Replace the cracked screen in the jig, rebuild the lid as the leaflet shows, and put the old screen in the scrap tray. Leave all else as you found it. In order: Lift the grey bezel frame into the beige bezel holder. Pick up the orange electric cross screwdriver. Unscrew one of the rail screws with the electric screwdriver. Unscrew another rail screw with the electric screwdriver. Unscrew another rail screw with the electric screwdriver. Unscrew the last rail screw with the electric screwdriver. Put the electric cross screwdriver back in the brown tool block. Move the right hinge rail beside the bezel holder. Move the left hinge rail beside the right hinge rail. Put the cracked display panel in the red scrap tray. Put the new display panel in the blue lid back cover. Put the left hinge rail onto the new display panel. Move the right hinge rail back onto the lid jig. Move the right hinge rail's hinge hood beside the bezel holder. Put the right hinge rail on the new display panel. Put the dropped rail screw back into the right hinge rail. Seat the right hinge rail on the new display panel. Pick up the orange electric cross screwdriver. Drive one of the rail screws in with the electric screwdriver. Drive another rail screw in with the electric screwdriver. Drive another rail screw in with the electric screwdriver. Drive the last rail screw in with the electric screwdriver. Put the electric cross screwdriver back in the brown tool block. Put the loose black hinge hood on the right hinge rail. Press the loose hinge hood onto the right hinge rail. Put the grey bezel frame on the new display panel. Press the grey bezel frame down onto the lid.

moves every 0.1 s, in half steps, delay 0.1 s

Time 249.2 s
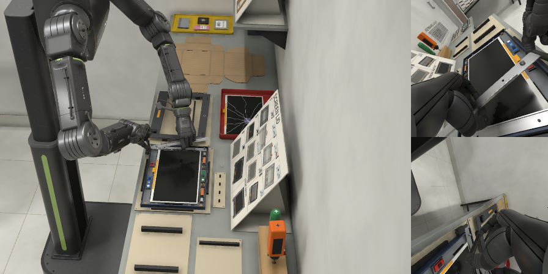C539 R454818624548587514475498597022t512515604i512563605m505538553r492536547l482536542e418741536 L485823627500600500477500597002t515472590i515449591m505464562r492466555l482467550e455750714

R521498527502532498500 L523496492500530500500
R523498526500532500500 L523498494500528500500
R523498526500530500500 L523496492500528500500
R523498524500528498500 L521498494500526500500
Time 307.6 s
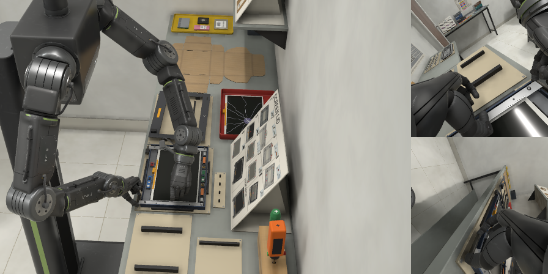C539 R449832570551586498504500600023t513515605i513563605m505538553r492536547l482536542e393755494 L479822565482598499503502600015t514480590i514441591m506464563r492466555l482467550e465743648

Rt500499500i500501500
Rt501499500i501501500
Rt501498500i501502500
Rt501498500i500502500
Rt500494500i500506500m500499502r500500501l500500501
Rt500494500i500506500m500499505l500499503
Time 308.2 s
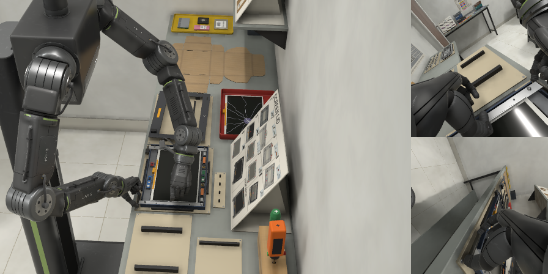C539 R449832570551586498504500600027t513512604i513566605m505538553r492536547l482536542e393755494 L479822565482598499503502600015t514480590i514441591m506464563r492466555l482467550e465743648

Rt499496500r500498505l501498505
Ri499502500m500500505r500499503l501497504
R500496502m500500505r500497504l501499504
R500484502r500498503l500499503
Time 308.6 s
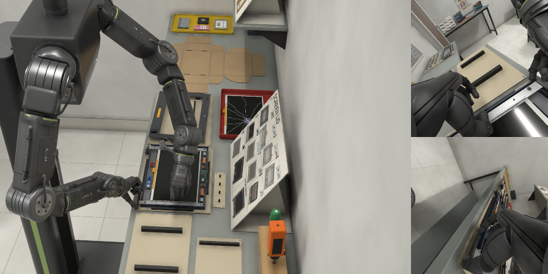C539 R449832570551586498504500600035t513507605i513572605m505537559r492535551l482533547e393755494 L479822565482598499503502600015t514480590i514441591m506464563r492466555l482467550e465743648

R500468500l500500501
R498458500m500500501l500500501
R498454500r500501501l500500501
R498456502
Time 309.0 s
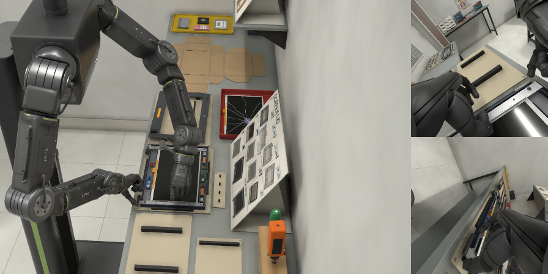C539 R449827570551586498504500600035t513507605i512572605m505537562r492533554l482533549e393753491 L479822565482598499503502600015t514480590i514441591m506464563r492466555l482467550e465743648

R498460500
R498474502r500501501
hold
hold
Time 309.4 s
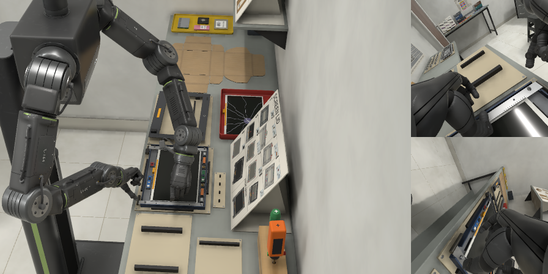C539 R449821570551586498504500600035t513507605i512572605m505537562r492534555l482533550e393752490 L479822565482598499503502600015t514480590i514441591m506464563r492466555l482467550e465743648

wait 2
Rt500498501i501503501m500500505r500499501
Rt500492501i502509501m499503520r499498513l501498506
Rt500487500i504513500m498522537r498509534l500502524
Rt500486498i505513498m498542536r497542545l497524539
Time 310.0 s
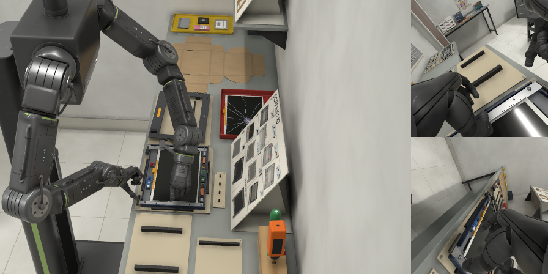C539 R449821570551586498504500600039t512504605i513576606m505536569r492532558l482532551e393752490 L479822565482598499503502600015t514480590i514441591m506464563r492466555l482467550e465743648

Rt500490498m499549523r498556533l494551531
R498498500m500530507r499547513l495550513
Rm500517500r501519500
Ri500503499r500508498l499514495
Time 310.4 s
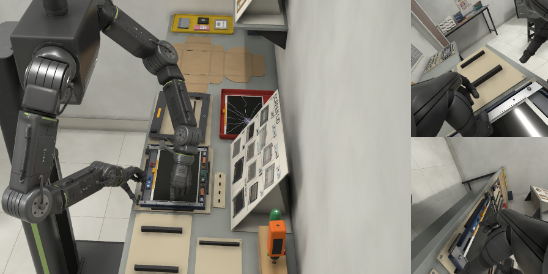C539 R449821570551586498504500600081t512490603i518586605m503583606r489582604l478574591e393752490 L479822565482598499503502600015t514480590i514441591m506464563r492466555l482467550e465743648

R499496496 L497496507
R502482477 L499482529
R505464452r500501500 L502466555
R511444427 L504450585
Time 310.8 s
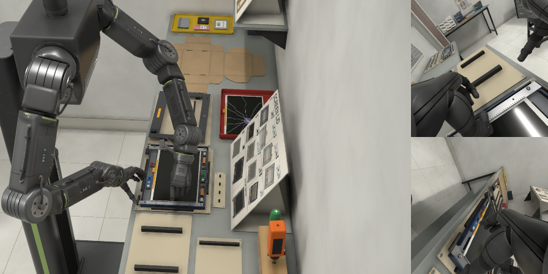C539 R449820569551586498504500600081t513489603i518589604m503590605r489590602l477586587e393751488 L479821566482598499503502600015t514480590i514441591m506464563r492466555l482467550e465743650

R516430412500502500500 L508446608498498498500
R531424407503510504500 L511454624495496497500e482458619
R548422411505520507500 L515466634493494495500e467462618
R564428429508530511500 L518478639491494496500e456466610
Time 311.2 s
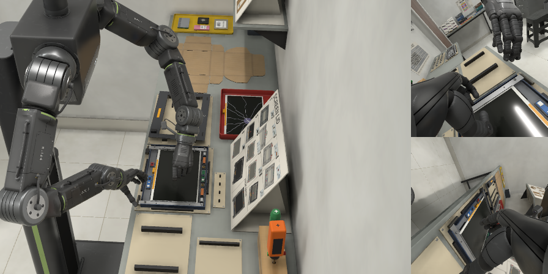C539 R452809555550587498506499600081t512489603i518589604m503590605r489590602l477586587e396739475 L480813582483599498502503600015t514480590i514441591m506464563r492466555l482467550e464737667

R575436445510538512500 L522486640489492496500t500501500i500499500e444472602
R580446462513542514500 L523488642489492496500e438474591
R583454474513542514500 L523490642489492494500e436476581
R582458480511542514500 L523490642491492494500e436474573
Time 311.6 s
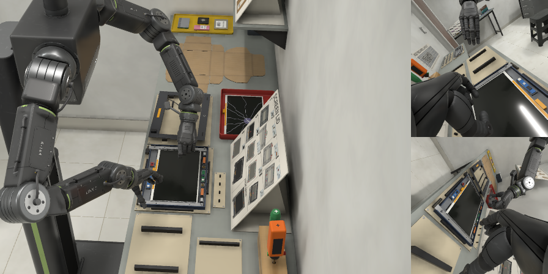C539 R464798544543590494525495597081t512489603i518589604m503590605r489590602l477586587e400731469 L484809605486599491498509600016t514481590i514440591m506464563r492466555l482467550e456732685

R580460483511542516500 L522490640491492494500e441476562
R580460483513544516500 L522490640491492494500e445476553
R580460481513544516500 L522490640489492494500e449478544
R580460481513542514500 L524490640488492492500
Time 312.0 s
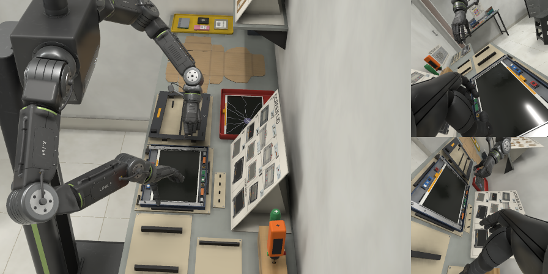C539 R480791540530595491552492585081t512489603i518589604m503590605r489590602l477586587e406735472 L488807632491598484493515599017t514481590i514440591m506464563r492466555l482467550e443726699

R580460481511542514500 L522490640490490492500i500499500
R582460480511542514500 L522490636491490494500
R580460481511542514500 L521490630491492494500
R581460478513542514500 L517492609493494495500
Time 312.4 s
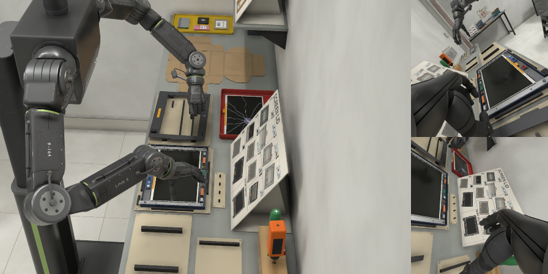C539 R492785538520598491570492571081t512489603i518589604m503590605r489590602l477586587e412739475 L492806653496598478489521597017t514481590i514439592m506464563r492466555l482467550e438724702

R583460474513542514500 L512494583495496495500
R588460469513544514500 L507496549497496496500
R590462461511544514500
R598464449510542512500
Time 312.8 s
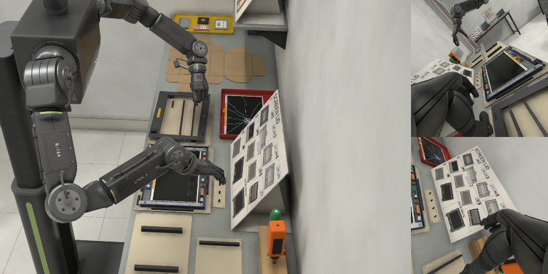C539 R506779534509599495586495551081t512489603i518589604m503590605r489590602l477586587e421743480 L495805668499597474487526596017t514481590i514439592m506464563r492466555l482467550e436724703

R602468438508540511500 L498498498
R604474425505538507500
R602478416503534504500
R597484408502528500500
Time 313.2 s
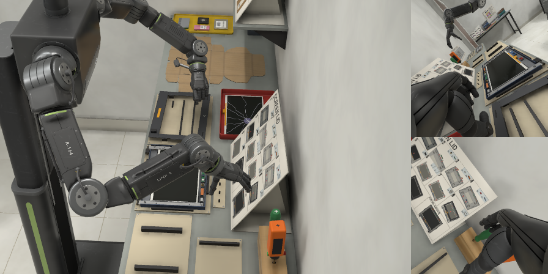C539 R523773524501600499596499528081t512489603i518589604m503590605r489590602l477586587e434743486 L495805669500597474486526596017t514481590i514439592m506464563r492466555l482467550e436724703

R594488405500524498500
R592490403500522498500
R586492408498522498500
R573492421497518496500
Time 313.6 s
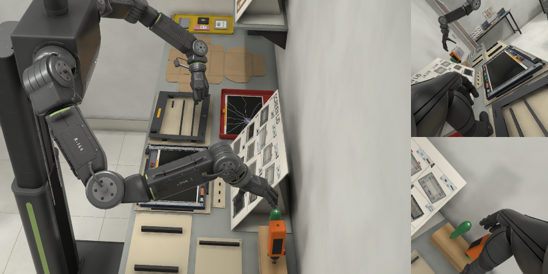C539 R540771509499600501599500513081t512489603i518589604m503590605r489590602l477586587e445738489 L495805669500597474486526596017t514481590i514439592m506464563r492466555l482467550e436724703

R556494439497514496500
R532496463
R513498481
hold
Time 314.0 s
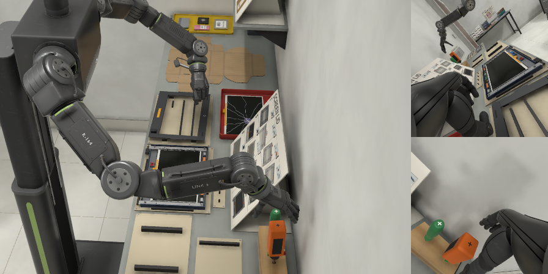C539 R551770498500600501600500504081t512489603i518589604m503590605r489590602l477586587e453733492 L495805669500597474486526596017t514481590i514439592m506464563r492466555l482467550e436724703

hold
hold
hold
hold
hold
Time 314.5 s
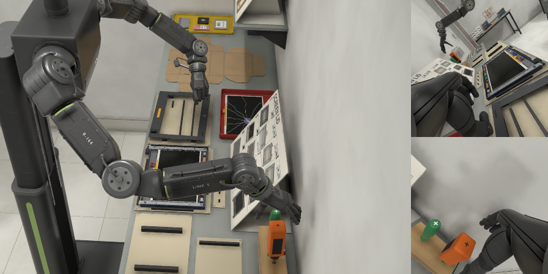C539 R552770498501600500600499504081t512489603i518589604m503590605r489590602l477586587e454733492 L495805669500597474486526596017t514481590i514439592m506464563r492466555l482467550e436724703

R497498496 L498498498
hold
hold
hold
R498502500t500502500i500498500m500498500r500498500l499500500 L498500498
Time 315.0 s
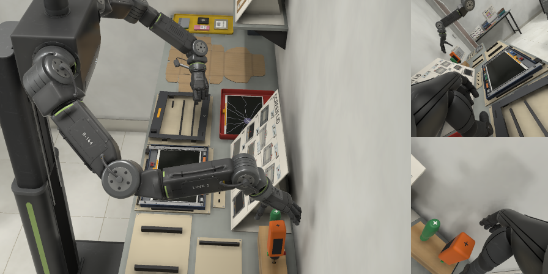C539 R552770497501600500600499504081t512489603i518589604m503590605r489590602l477586587e454733492 L495805669500597474486526596017t514481590i514439592m506464563r492466555l482467550e436724703

R505522505500494500500t500501500i499500500m500499500r500499500l500501499
R510544512500490502500t500504501i500498500m500497500r500498500l500499501
R512564512500488502500i500499500m500496500r500497500
R508574511t500506501m500497500l500497501
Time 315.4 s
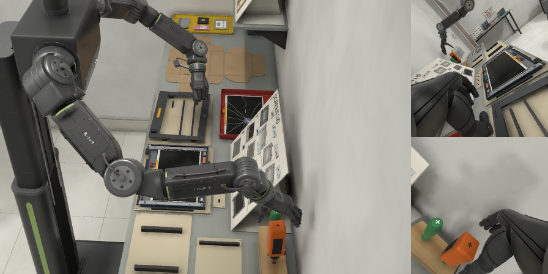C539 R553775498500600500600500507081t512492604i517586605m503588605r489588602l477585587e455733494 L495805669500597474486526596017t514481590i514439592m506464563r492466555l482467550e436724703

R503572506t500504501i500498500m500499500r500495500
R498562502500498498500t500511502i500494502m500498501
R496538499t500501500i500497500m500497500r500498500
R496518499t500507501i500496501r500499500
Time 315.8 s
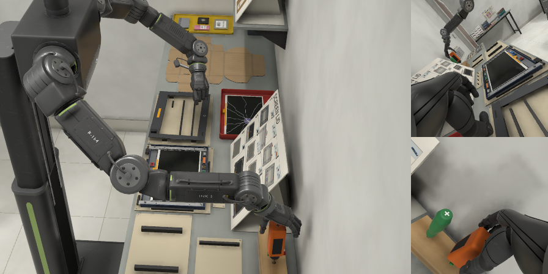C539 R554787499500600500599500510070t513501605i517582606m503584606r489583602l477582588e457735499 L495805669500597474486526596017t514481590i514439592m506464563r492466555l482467550e436724703

Rt501516500i500491501m500495500
Rt500499499i500506498m500498500r500498500l500492503
Rt500498499i500507498m500495500r500495500l500486503
Rt499496499m500495500
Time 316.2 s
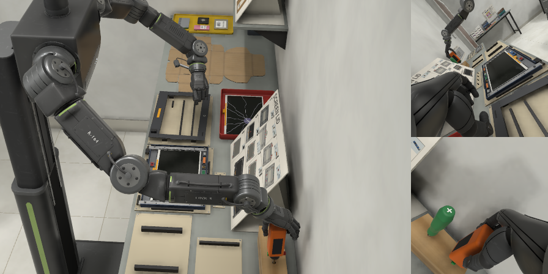C539 R554788499500600500599500510059t513507605i517576608m503580605r490582602l477578590e457736499 L495805669500597474486526596017t514481590i514439592m506464563r492466555l482467550e436724703

Rm500495500r500495500l500492501
Rt500503499m500495500r500495500l500494500
Rt500503500m500495500r500495500l500494500
Rt500504500i501508498m500495500r500495500l500495500
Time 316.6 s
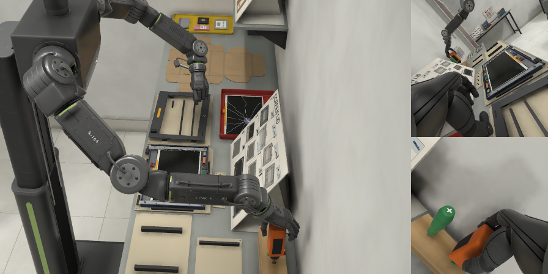C539 R554788499500600500599500510057t513506604i517579607m503573605r490574602l477564592e457736499 L495805669500597474486526596017t514481590i514439592m506464563r492466555l482467550e436724703

Rt500505500m500495500r500495500l500494500
Rm500495500r500495500l500495500
Rt500504500m500495500r500495500l500495500
Rt500504500m500495500r500495500l500495500
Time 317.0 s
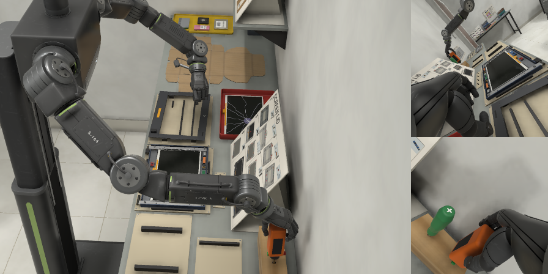C539 R554788499500600500599500510054t513510604i518587605m503568605r490569602l477559592e457736499 L495805669500597474486526596017t514481590i514439592m506464563r492466555l482467550e436724703

Rt500504500m500495500r500495500l500495500
Rt500504500m500495500r500495500l500495500
Rt500505500i500497501m500499500r500506500l500514501
Rt501517497i499491502m500496499l500519500
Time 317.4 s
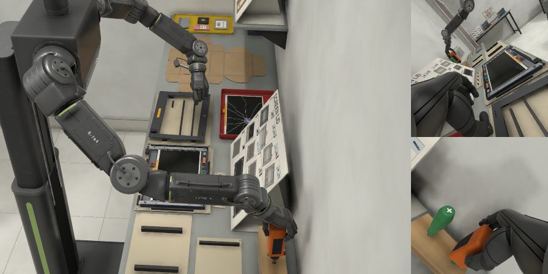C539 R554788499500600500599500510050t513513605i518587605m503564606r490564602l476556592e457736499 L495805669500597474486526596017t514481590i514439592m506464563r492466555l482467550e436724703

Rt502527493i499485503m500493498
Rt502527492i499486502m500490497r500502500
Rt501524492i500488500m501483495r500499500l501501500
Ri500492500m501481495r500497500l500498500
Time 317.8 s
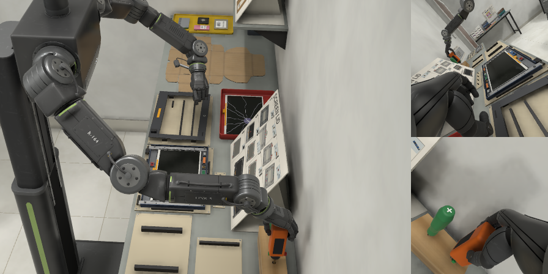C539 R554788499500600500599500510039t514520604i517574608m503568606r490571602l476572592e457736499 L495805669500597474486526596017t514481590i514439592m506464563r492466555l482467550e436724703

Rt501524492i500496500l500497500
Ri500498500
hold
hold
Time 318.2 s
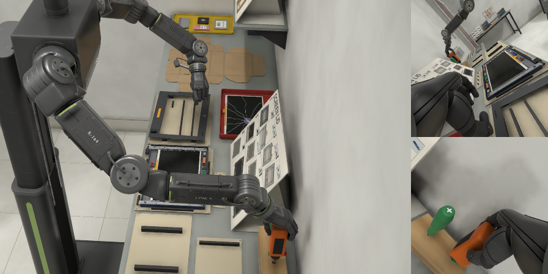C539 R554788499500600500599500510037t514520604i517571607m503568606r490568602l477569592e457736499 L495805669500597474486526596017t514481590i514439592m506464563r492466555l482467550e436724703

R498470500t501529489i500494500m501479494
R498442500t501530488
R498412500t501531487i500492499m501477493r500497500l500499500
R496400501
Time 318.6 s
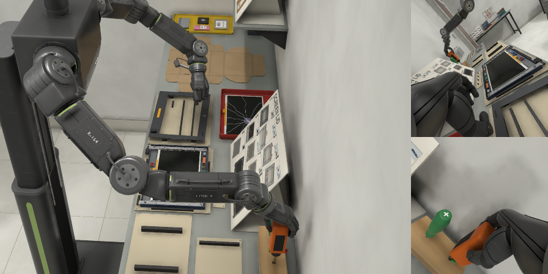C539 R554781499500600500599500510036t514520604i517571607m503568606r490568602l477569592e456735497 L495805669500597474486526596017t514481590i514439592m506464563r492466555l482467550e436724703

R496408499t500531487r500495499
R494424499r500495499
R476444501
R449458501
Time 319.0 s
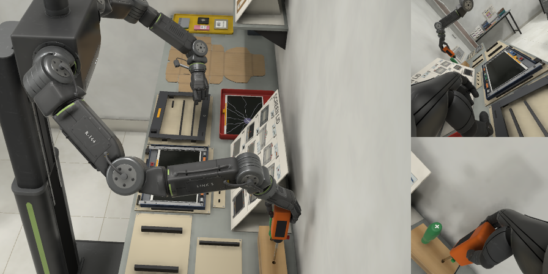C539 R554769499500600500599500510036t514520604i517570607m502568606r489567602l477568592e456732494 L495805669500597474486526596017t514481590i514439592m506464563r492466555l482467550e436724703

R413472504
R385482505
R367488509500498502500
R362492514500496502500t499531487
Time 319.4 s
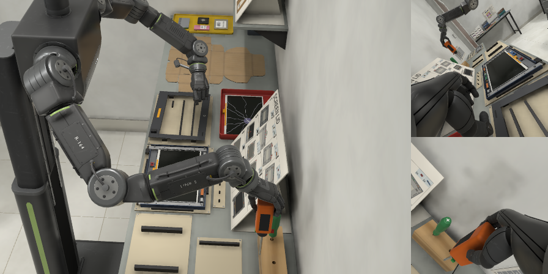C539 R540765500501600500600499510036t514520604i517570607m502568606r489567602l477568592e446735486 L495805669500597474486526596017t514481590i514439592m506464563r492466555l482467550e436724703

R370498533500488502500
R380504553500480502500
R401510580503468504500
R423516598503460504500t498531487m502477492
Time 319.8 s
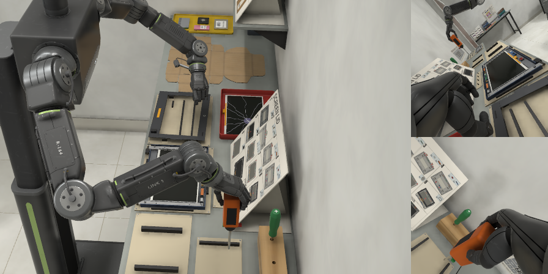C539 R518765506501600499599499517036t514520604i517570607m502568606r489567602l477568592e428737477 L495805669500597474486526596017t514481590i514439592m506464563r492466555l482467550e436724703

R447520610501454504500
R462522613501452504500
R473520615500452502500
R475520615502452502500
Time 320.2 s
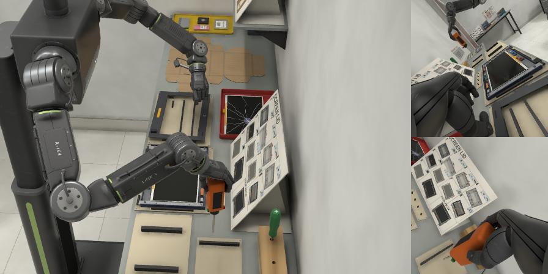C539 R510768524499600499591501542036t513520604i517570607m503568606r489567602l477568592e424739477 L495805669500597474486526596017t514481590i514439592m506464563r492466555l482467550e436724703

R475520615502452502500
R473520613502452502500
R475520613502452502500
R475520613502454502500e547508534
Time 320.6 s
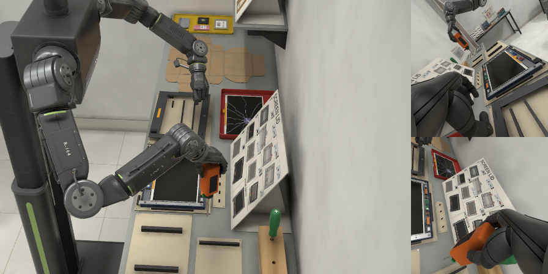C539 R506772543498600499576502565036t513520604i517570607m503568606r489567602l477568592e430743483 L495805669500597474486526596017t514481590i514439592m506464563r492466555l482467550e436724703

R476522610502454500500e549504535
R479526602500458500500t498531487i501493500m501476492
R482534577502468500500
R489538547502480500500
